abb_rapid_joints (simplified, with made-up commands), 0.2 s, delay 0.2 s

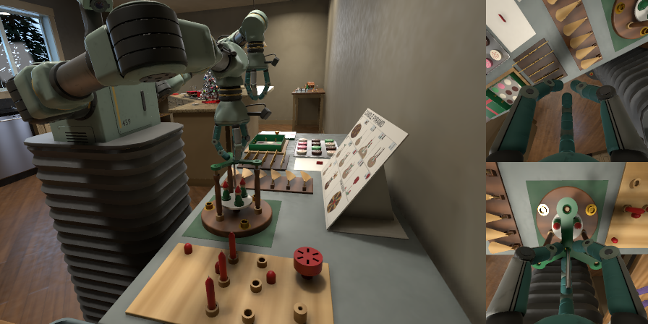R joints 103 20 -95 110 -111 103 -2, 422 -34 191, 0 0 -100, -51 -86 0, 20, tips 0 -15 145, 17 8 145, -17 9 145. L joints 126 55 -103 109 -108 124 -80, 423 297 322, 0 0 -100, -1 -100 0, 14, tips 0 15 147, 13 -8 147, -13 -8 147. Torso joints 385. Base. Camera 614 -660 401, -24 91 -33, 97 24 -4
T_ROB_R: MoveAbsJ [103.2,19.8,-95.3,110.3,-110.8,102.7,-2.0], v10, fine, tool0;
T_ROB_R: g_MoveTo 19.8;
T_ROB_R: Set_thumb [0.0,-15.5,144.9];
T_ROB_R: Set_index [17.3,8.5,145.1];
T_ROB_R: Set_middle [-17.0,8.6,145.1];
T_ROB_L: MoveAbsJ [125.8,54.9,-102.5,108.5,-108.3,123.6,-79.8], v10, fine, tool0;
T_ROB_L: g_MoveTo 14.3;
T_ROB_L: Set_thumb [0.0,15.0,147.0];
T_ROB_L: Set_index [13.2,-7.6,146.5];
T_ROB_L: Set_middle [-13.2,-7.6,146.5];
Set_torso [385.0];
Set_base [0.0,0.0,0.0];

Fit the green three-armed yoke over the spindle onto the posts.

T_ROB_R: MoveAbsJ [102.0,19.8,-95.9,110.7,-111.9,101.8,-1.3], v30, fine, tool0;
T_ROB_R: g_MoveTo 5.2;
T_ROB_R: Set_thumb [0.0,-8.2,141.2];
T_ROB_R: Set_index [4.9,2.6,138.9];
T_ROB_R: Set_middle [-4.6,2.6,138.8];
T_ROB_L: Set_thumb [0.0,14.8,146.9];
T_ROB_L: Set_index [12.9,-7.7,146.4];
T_ROB_L: Set_middle [-12.9,-7.7,146.4];
Set_base [-0.1,0.0,0.0];
